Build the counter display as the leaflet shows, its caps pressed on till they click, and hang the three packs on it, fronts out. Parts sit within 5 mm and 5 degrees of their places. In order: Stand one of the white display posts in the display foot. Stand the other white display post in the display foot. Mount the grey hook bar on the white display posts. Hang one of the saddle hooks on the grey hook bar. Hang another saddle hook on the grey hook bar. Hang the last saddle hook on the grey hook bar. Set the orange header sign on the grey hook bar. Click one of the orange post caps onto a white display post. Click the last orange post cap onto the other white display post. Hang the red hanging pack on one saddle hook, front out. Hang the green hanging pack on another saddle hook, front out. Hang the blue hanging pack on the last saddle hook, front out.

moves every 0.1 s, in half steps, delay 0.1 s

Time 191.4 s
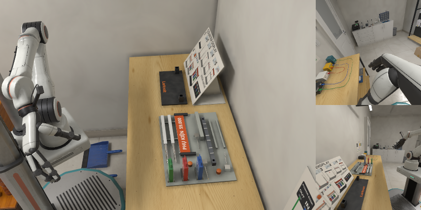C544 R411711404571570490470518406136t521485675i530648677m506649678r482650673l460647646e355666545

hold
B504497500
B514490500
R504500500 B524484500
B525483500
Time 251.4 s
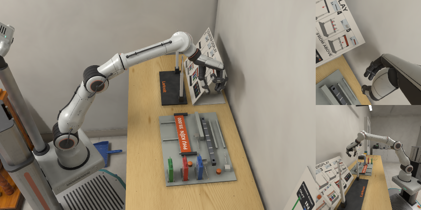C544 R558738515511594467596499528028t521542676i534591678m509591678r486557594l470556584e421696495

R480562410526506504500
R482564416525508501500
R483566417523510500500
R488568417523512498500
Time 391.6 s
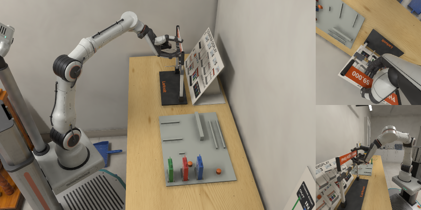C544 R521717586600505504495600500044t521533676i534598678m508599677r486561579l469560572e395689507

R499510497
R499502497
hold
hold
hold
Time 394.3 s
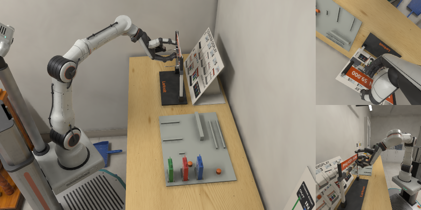C544 R512719586600504504496600501055t520528677i533604678m508605677r487561579l468560572e390687504

R492496497r499497509l502497508
Rr500499506l501498504
Rr500500503l501498506
Rr500500503l501499506
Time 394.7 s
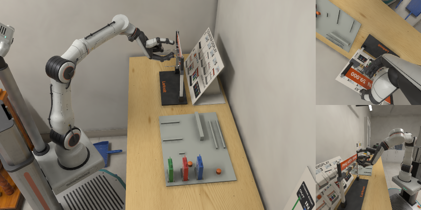C544 R510718585600504503496600501054t521528677i533604678m509604678r486558588l469556579e389687503

hold
Rr500500503
Rr500500503
hold
Rr500499502
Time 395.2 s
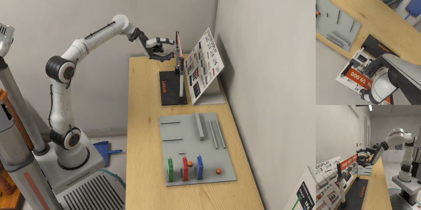C544 R510718586600504503496600501054t521528677i533604678m509604678r486558593l470556584e389687503

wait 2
Rt500499500i500503500m500499499
Rt500490502i498514503m498486492
Rt500475502i494526502m498465468
Rt501466499i491535498m499464447
Rt501473498i492529496m500478445
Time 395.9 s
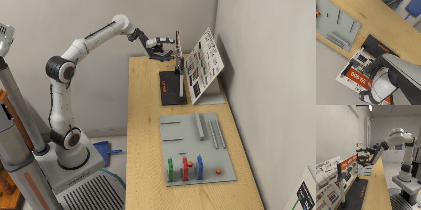C544 R510718586600504503496600501064t521516679i531620681m509584664r486557594l470556584e389687503

Rt500480497i494516497m501493470
Ri497505498m501498488
Rm501500493
hold
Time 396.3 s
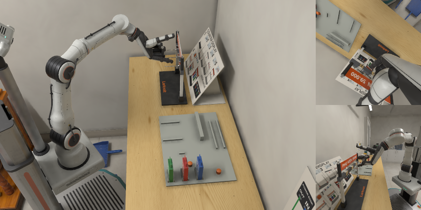C544 R510718586600504503496600501097t521486676i522646677m508561611r486557594l470556584e389687503

hold
hold
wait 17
R486490492506504501500t501506501i500499500
R476480482515510502500t500512501i499494500
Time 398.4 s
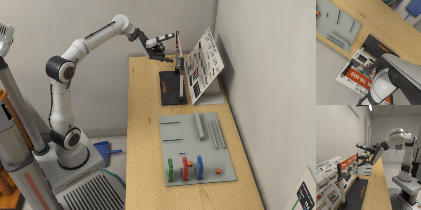C544 R509718585600505502495600502095t521486676i522642678m509562606r486557594l470556584e389687502

R476474474522516502500t500515501i499491500
R486480465528522501500t500513500i500494498
R494486464528524501500t500513500
R497488460528522501500t500513500i500494499
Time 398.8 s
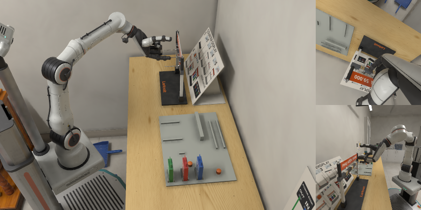C544 R505714579599506491496598519072t521503676i521631678m509562606r486557594l470556584e386686499

R498490458528522501500t500513500i500489500
R501492456528524501500t500511500i500486500
R501496456526524500500t500510500i500487500
R502500454526524500500t500509500i500487500
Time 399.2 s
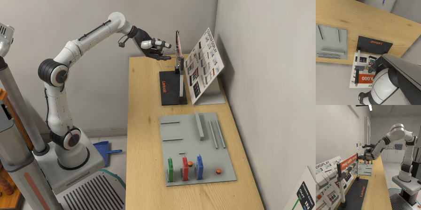C544 R505713568596511473502591542047t521520677i521616678m509562606r486557594l470556584e383685494

R503502450527524498500t500509500i500488500
R504504448525526497500t500509500i500488500
R504506444525526497500t500509500i500489500
R505512442524526499500t500509500i500490500
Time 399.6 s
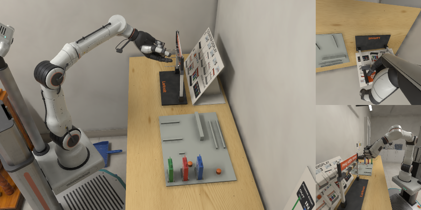C544 R506714557589516458513581558028t521531677i521600678m509562606r486557594l470556584e381684489

R507514436524526499500t500504500i500495500
R509518437524526496500t500503500i500496500
R510522431522528495500t500499500i499500500
R511528429522528495500t500505499i500494499m500500499r500500499l500500499
